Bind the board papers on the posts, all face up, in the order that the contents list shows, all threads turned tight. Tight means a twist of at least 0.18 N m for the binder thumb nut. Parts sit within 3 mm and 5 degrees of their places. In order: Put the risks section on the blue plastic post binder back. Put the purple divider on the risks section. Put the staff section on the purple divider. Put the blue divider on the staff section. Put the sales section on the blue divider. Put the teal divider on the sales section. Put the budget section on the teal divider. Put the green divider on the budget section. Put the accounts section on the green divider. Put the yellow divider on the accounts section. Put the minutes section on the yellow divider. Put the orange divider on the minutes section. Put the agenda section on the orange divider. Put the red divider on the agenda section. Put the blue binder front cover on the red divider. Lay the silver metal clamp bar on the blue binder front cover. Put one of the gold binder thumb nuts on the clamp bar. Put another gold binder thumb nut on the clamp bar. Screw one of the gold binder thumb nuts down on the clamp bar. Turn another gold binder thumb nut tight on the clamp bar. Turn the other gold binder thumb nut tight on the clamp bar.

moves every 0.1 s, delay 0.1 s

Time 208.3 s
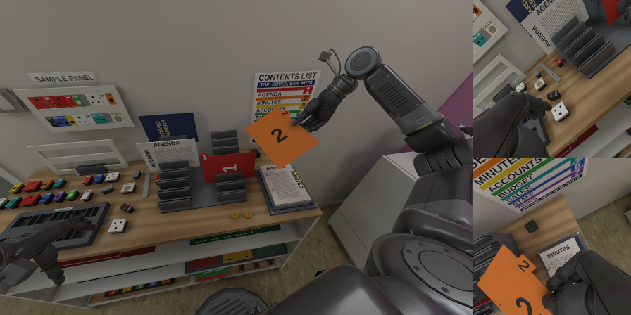C542 R555571368419551471532580550000t516541623i521553626m503550624r488547621l473548609e616558306 L404610285500600500507500400096t515512623i521394624m504394625r487393622l472396602e370559191

R532536489486514509500
R528545490488513508500
R524551491489511507500
R519550493491509506500
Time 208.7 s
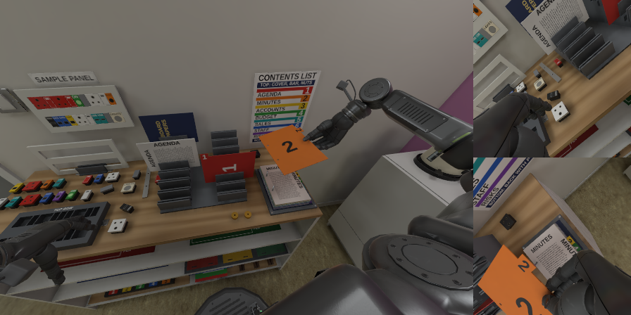C542 R567586364409535479528592528000t516541623i521553626m503550624r487547621l473548609e625554292 L404610286500600500507500400096t515512623i521394624m504394625r487393622l472396602e370559191

R514542496494506504500
R509529498496504503500
R503515499
R500505499499501500500t501533481
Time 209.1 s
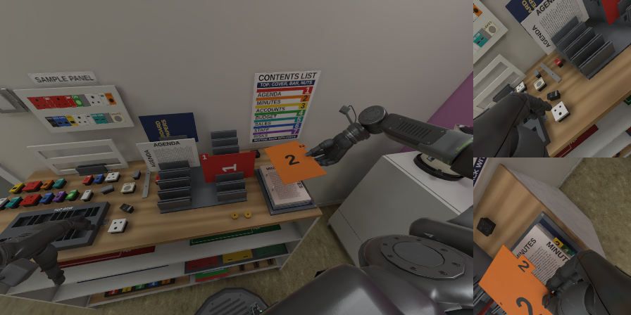C542 R572601363405527484524595519000t516541623i521553626m503550624r487547621l473548609e627552288 L404610286500600500507500400096t515512623i521394624m504394625r487393622l472396602e370559191

hold
hold
hold
hold
hold
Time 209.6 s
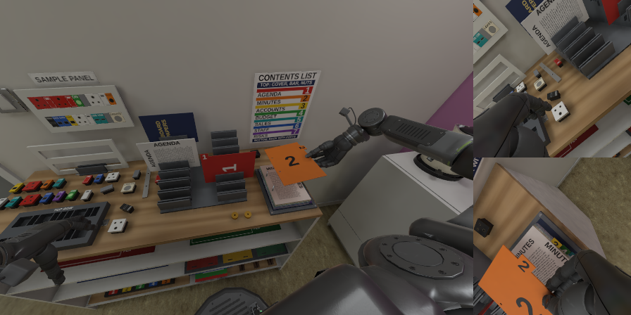C542 R573602362405528485525595518000t515541623i521553626m503550624r487547621l473548609e627551288 L404610286500600500507500400096t515512623i521394624m504394625r487393622l472396602e370559191

R498499501
R497499501
hold
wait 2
R498503500
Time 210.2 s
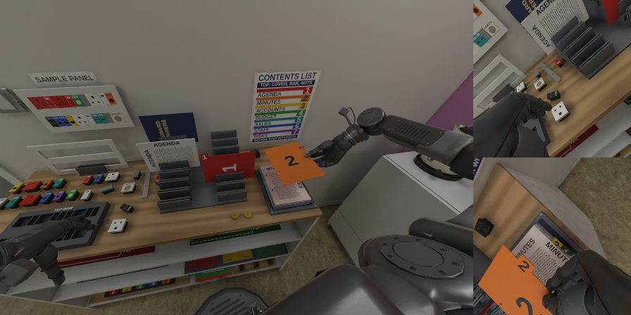C542 R572602363405528485525595518000t515541623i521553626m503550624r487547621l473548609e627552288 L404610286500600500507500400096t515512623i521394624m504394625r487393622l472396602e370559191

R497508500501500498500
R495515500502500496500
R495520500503500495500
R494524500504500495500t500533482i498475487m502494497
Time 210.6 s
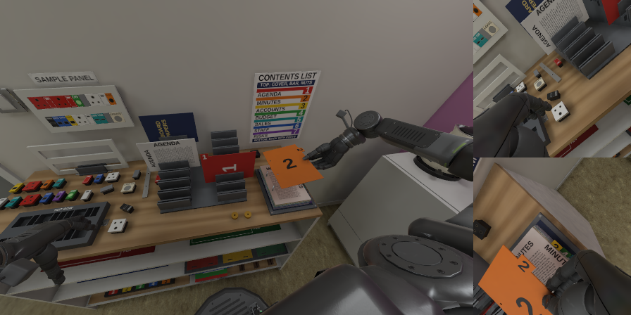C542 R571606363406531485528594520000t515541623i521553626m503550624r487547621l473548609e627552289 L404610286500600500507500400096t515512623i521394624m504394625r487393622l472396602e370559191

R494523500504500495500
R495518500503500496500
R497512500502500497500
R498505500501500498500
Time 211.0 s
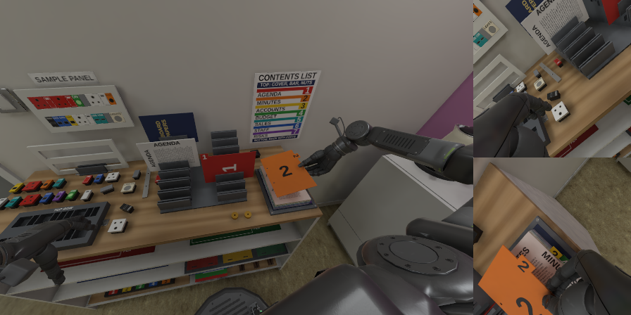C542 R569615363408537487533591524000t515541623i521553626m505550624r487547621l473548609e626553289 L404610286500600500507500400096t515512623i521394624m504394625r487393622l472396602e370559191

Rm499495497
R499499500
hold
hold
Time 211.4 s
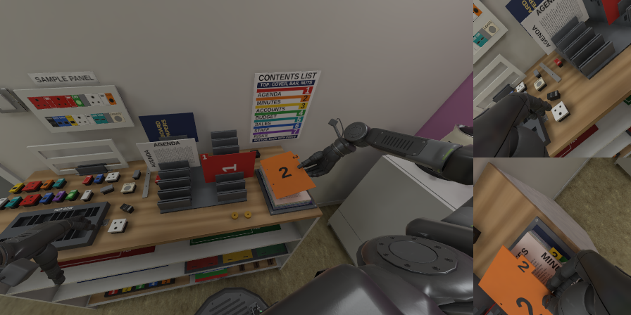C542 R569616363409539487535590525000t515541623i521553626m504551624r487547621l473548609e626553289 L404610286500600500507500400096t515512623i521394624m504394625r487393622l472396602e370559191

R500503500
R500506500
R499507500
R499505500
R500503500
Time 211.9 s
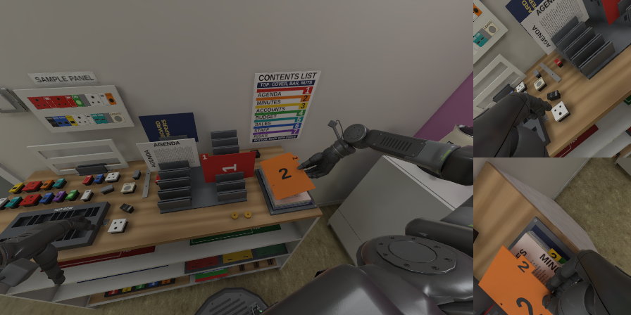C542 R569618363409539487535590525000t515541623i521553626m504551624r487547621l473548609e626553290 L404610286500600500507500400096t515512623i521394624m504394625r487393622l472396602e370559191

R502502501
R502501501
R502501501
R502502501500501501500
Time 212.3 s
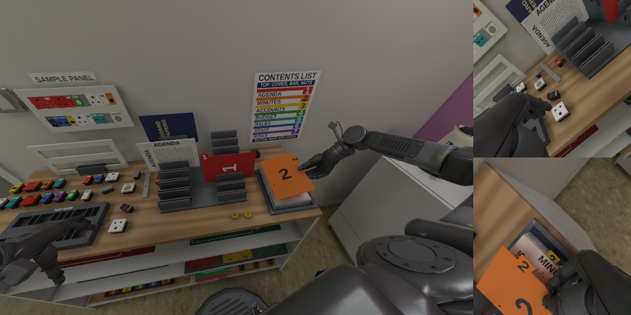C542 R570619363409539487535590525000t515541623i521553626m504551624r487547621l473548609e626554290 L404610286500600500507500400096t515512623i521394624m504394625r487393622l472396602e370559191

R501504500500501503500
R501508500500500506500
R501513500500500508500
R500516500499500508500
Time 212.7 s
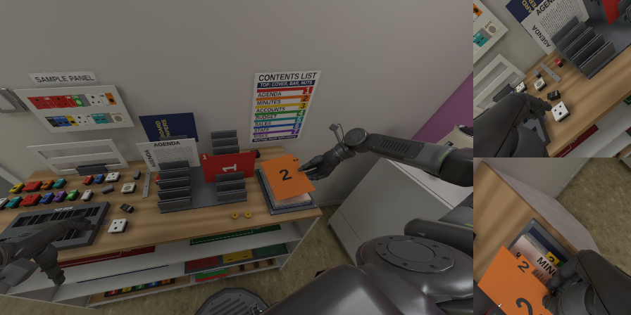C542 R571621363407535487531592525000t515541623i521553626m504551624r487547621l473548609e626554290 L404610286500600500507500400096t515512623i521394624m504394625r487393622l472396602e370559191

R500515500499500507500
R499509500500500502500
R498503500501500498500
R498499500501500497500
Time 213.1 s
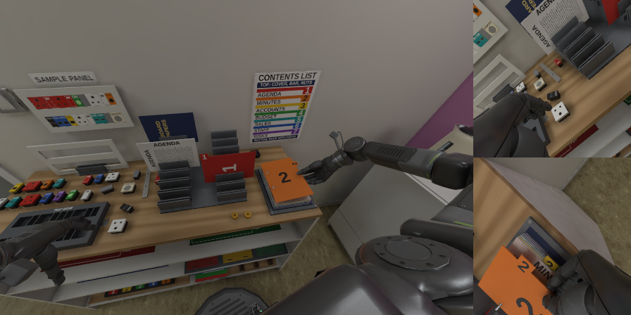C542 R571627363404526487523594524000t515541623i521553626m504551624r487547621l473548609e625557292 L404610285500600500507500400096t515512623i521394624m504394625r487393622l472396602e370559191

hold
hold
R498498500500500498500
R498498500500500497500t499525488i499481491m501496499r501496498
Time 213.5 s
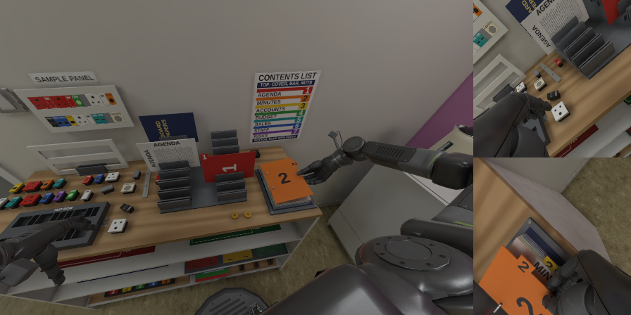C542 R571627363405529487525593525000t515541623i521553626m504551624r487547621l473548609e625556292 L404610286500600500507500400096t515512623i521394624m504394625r487393622l472396602e370559191

R498498500500500497500t499509497i500493498m500499500r500499499
R498498500500500497500t500499500i501500500m500501500r500501500l500501500
Rt500499500i501501500r500502500l500502500
Rt500499499i500502499m500502499r500502500l500503500
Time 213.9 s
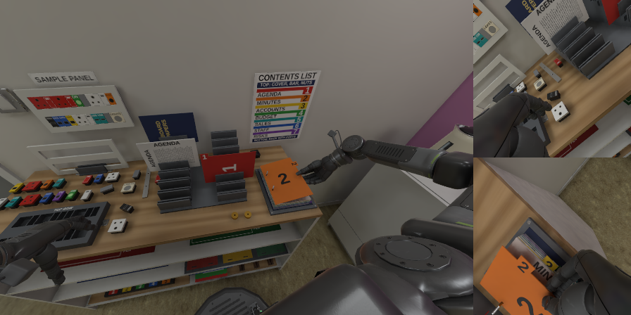C542 R570627363406533487529592525000t515539624i521554626m504551625r487548621l473548609e625556292 L404610286500600500507500400096t515512623i521394624m504394625r487393622l472396602e370559191

Rt500499500i500502500m500503500r500503500l500503500
Rt500495500i500507500m500506500r500507500l498507500
R499499500t500494500i500507499m500507501r500511500l499511500
Rt500496501i500504499
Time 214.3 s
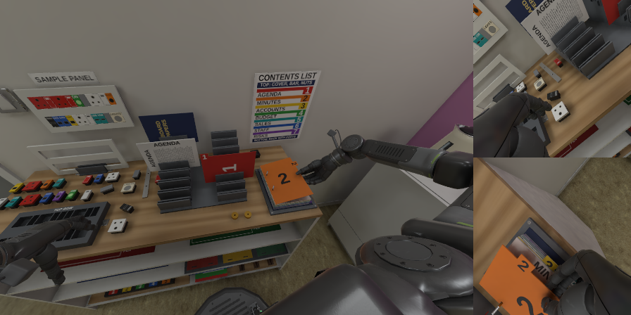C542 R570626363407533487530592525004t515537624i521558626m504555624r487552621l473552609e625556292 L404610286500600500507500400096t515512623i521394624m504394625r487393622l472396602e370559191

Rr500505501l500507500
Ri500499500
R500499500
R502500501m500501500
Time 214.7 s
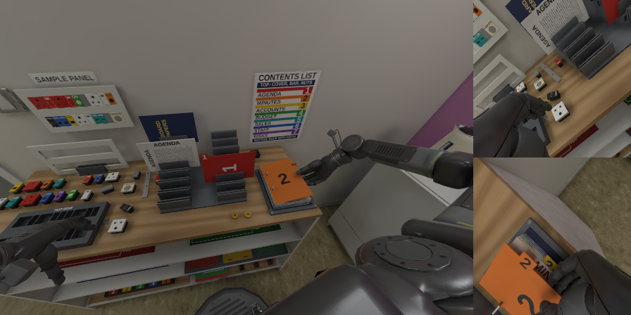C542 R570626363407533487529592525013t515533625i521562625m504560625r487561622l472563609e625556292 L404610286500600500507500400096t515512623i521394624m504394625r487393622l472396602e370559191

R506502501
R510504502
R513504503
R514502503
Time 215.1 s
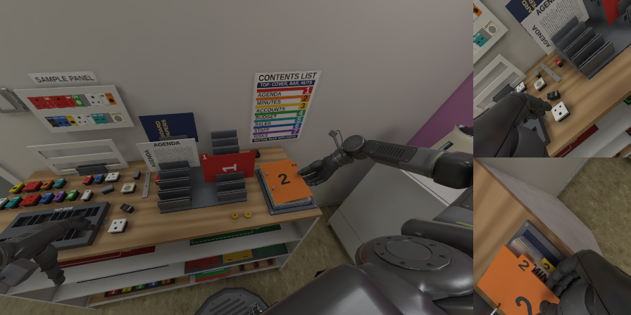C542 R573627363407533487530592525013t515533625i521562625m504561625r487561622l472563609e625556292 L404610286500600500507500400096t515512623i521394624m504394625r487393622l472396602e370559191

R514496503
R512488502
R506479502501499499500
R498472502502498498500
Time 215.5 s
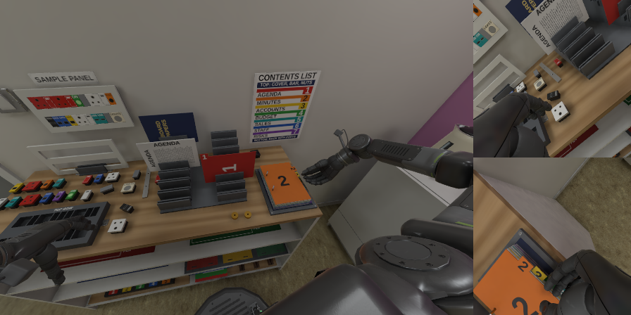C542 R578626364407533487529592525013t515533625i521561625m504561625r487561622l472563609e625555291 L404610286500600500507500400096t515512623i521394624m504394625r487393622l472396602e370559191

R484467502505496496500
R467465502509492494500
R452464503512489491500
R442463503515487489500
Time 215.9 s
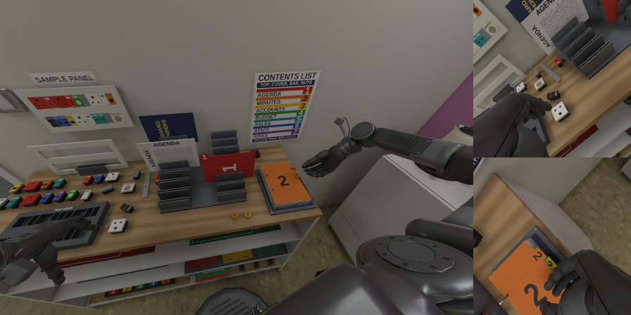C542 R573614365409539484532589533013t515533625i521561625m504561625r487561622l472563609e626552289 L404610286500600500507500400096t515512623i521394624m504394625r487393622l472396602e370559191

R437464503516486488500
R436464503517485487500
R435464504517485487500e478520537
R435464503517485488500e470516543
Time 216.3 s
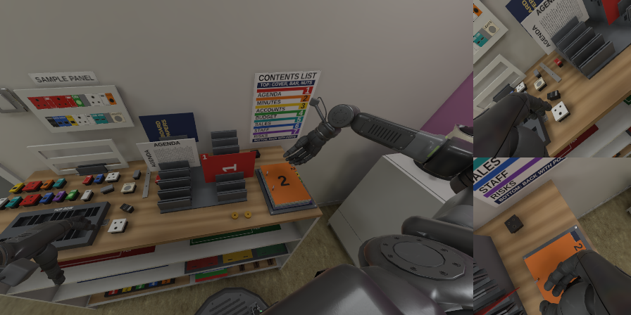C542 R550601366421558478537573557013t515533625i521561625m504561625r487561622l472563609e623558296 L404610286500600500507500400096t515512623i521394624m504394625r487393622l472396602e370559191

R434466503517485488500
R435471502517485487500
R435477502517485487500
R436483501516486488500
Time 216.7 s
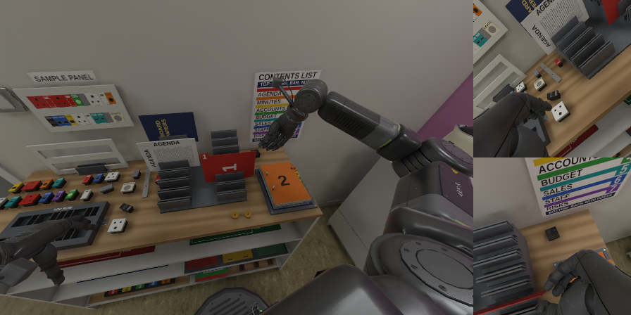C542 R525588367438576479534550580013t515533625i521561625m504561625r487561622l472563609e609563314 L405610285500600500507500400096t515512623i521394624m504394625r487393622l472396602e370559191

R435487500517485488500
R436489500517485488500
R436490500517486488500e441490526
R436491500517486488500
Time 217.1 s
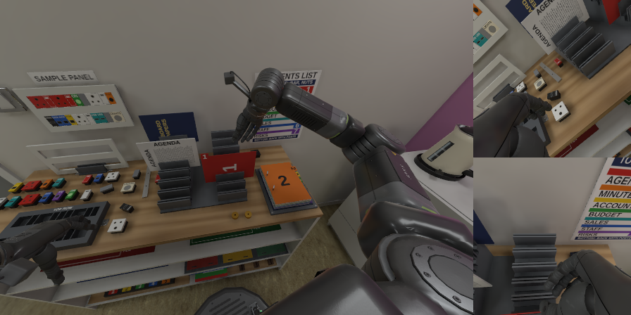C542 R500582368456589487522524594013t515533625i521561625m504561625r487561622l472563609e586563330 L405610285500600500507500400096t515512623i521394624m504394625r487393622l472396602e370559191

R437490500517485488500
R437491500516485487500
R437490500517485487500
R437491499517486488500e441482501
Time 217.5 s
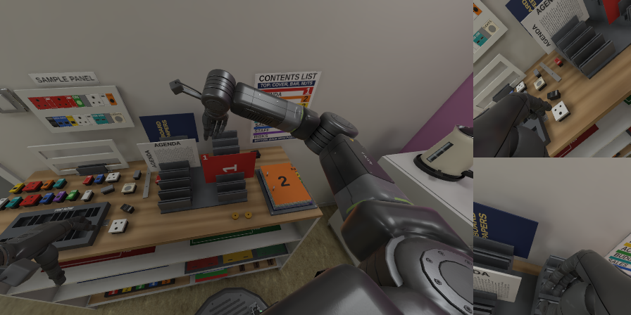C542 R475580369475597501504500600013t515533625i521561625m504561625r487561622l472563609e561559337 L405611286500600500507500400096t515512623i521394624m504394625r487393622l472396602e370559191

R440492499517486489500
R442494499516486489500
R450499499514487490500
R461504500511490493500
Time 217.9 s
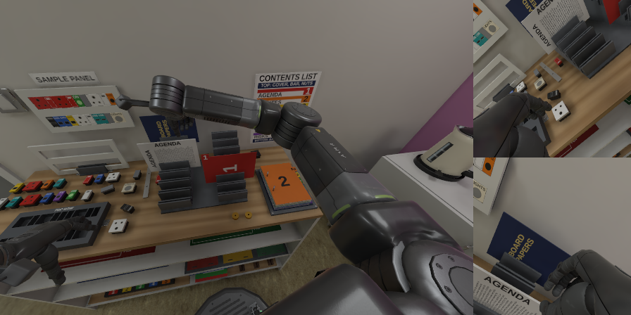C542 R450577370490597520482478596013t515533625i521561625m504561625r487561622l472563609e538552337 L405611286500600500507500400096t515512623i521394624m504394625r487393622l472396602e371559191

R476508501507494496500
R490509501
R499507500501499500500
R502503500
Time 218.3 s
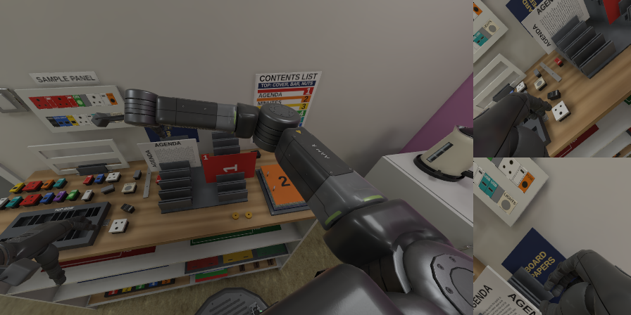C542 R439580370495595530471470591013t515533625i521561625m504561625r487561622l472563609e528552334 L405611286500600500507500400096t515512623i521394624m504394625r487393622l472396602e371559191

hold
hold
hold
hold
R503499499
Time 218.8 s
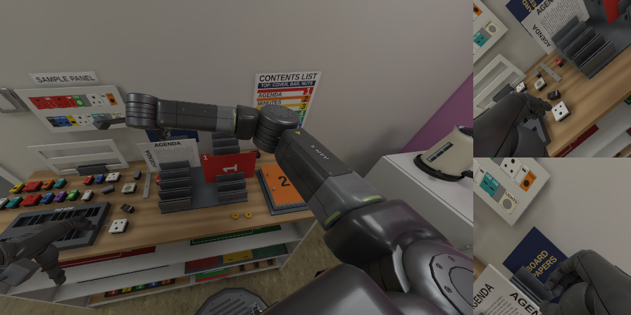C542 R438581371495595530471469591013t515533625i521561625m504561625r487561622l472563609e528553334 L405611286500600500507500400096t515512623i521394624m504394625r487393622l472396602e371559191

R504499499
R504499499
hold
hold
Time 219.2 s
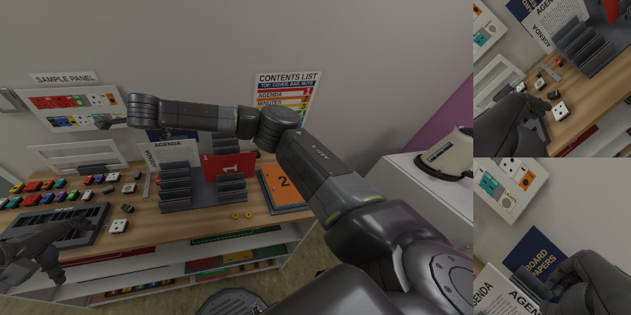C542 R439581370495595530471469591013t515533625i521561625m504561625r487561622l472563609e528553334 L405611286500600500507500400096t515512623i521394624m504394625r487393622l472396602e371559191

hold
R501502499
R501505499e500499500
R502511499
R502514500
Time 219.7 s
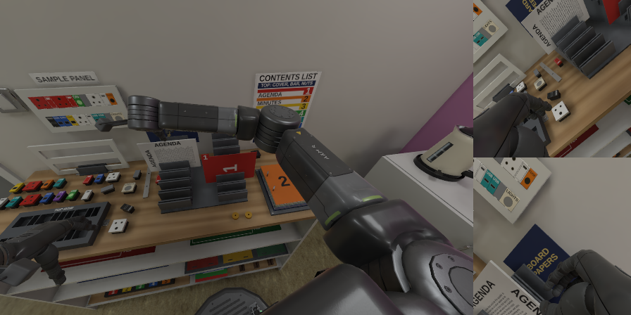C542 R439582370495595530471470591013t515533625i521561625m504561625r487561622l472563609e528553334 L405611286500600500507500400096t515512623i521394624m504394625r487393622l472396602e371559191

R502517500
R501517499t500504500i500497500m500498500r501496500l501498500
R501512499t500506500i500495500m500496500r501494500l501496500
R501508499t500506500i500495500m500496500r500494500l500496500
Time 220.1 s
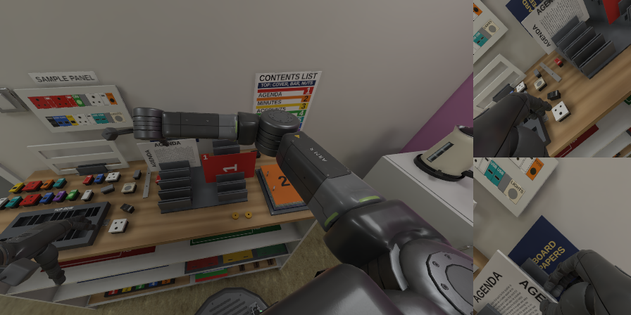C542 R439589370495595530471469591010t515535625i521560625m504560625r488559622l472562609e529556335 L405610286500600500507500400096t515512623i521394624m504394625r487393622l472396602e371559191

Rt500506500i500495500m500496500r500494500l500496500
Ri500496500m500496500r500495500l500496500
Rt500500499i500499499m500495500l500496500
Ri500500499m500495500r500499499l500496500
